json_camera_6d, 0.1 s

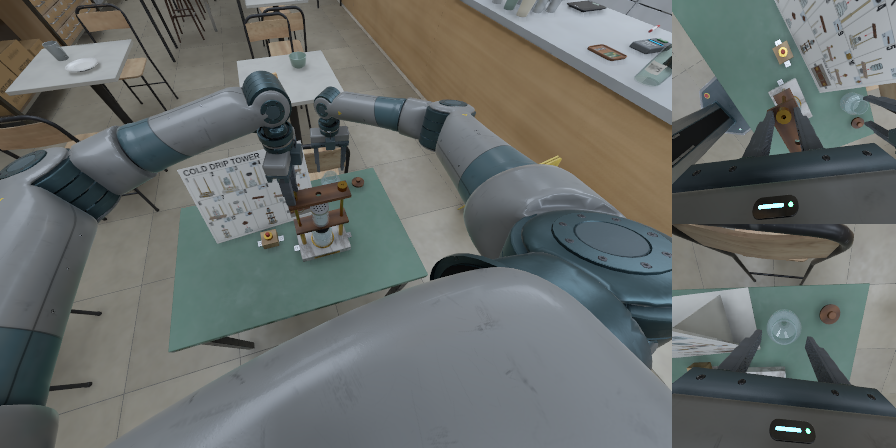R -22 -224 886, 0 52 86, 99 -9 5, 82. L -120 -80 610, 0 52 85, 4 -85 52, 37. Base. Camera 803, 0 -52 -86
{"right": {"position": [-0.022, -0.224, 0.886], "rotation": [-0.102, -0.852, 0.513, 0.995, -0.086, 0.055], "gripper": 0.082}, "left": {"position": [-0.120, -0.080, 0.610], "rotation": [-0.999, -0.031, 0.017, 0.035, -0.854, 0.518], "gripper": 0.037}, "base": [0.000, 0.000, 0.000]}

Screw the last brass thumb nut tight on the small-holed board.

{"right": {"position": [-0.023, -0.224, 0.886], "rotation": [-0.103, -0.852, 0.513, 0.995, -0.087, 0.055], "gripper": 0.082}, "left": {"position": [-0.120, -0.080, 0.609], "rotation": [-0.989, 0.124, -0.076, -0.146, -0.847, 0.511], "gripper": 0.037}, "base": [0.000, 0.000, 0.000]}
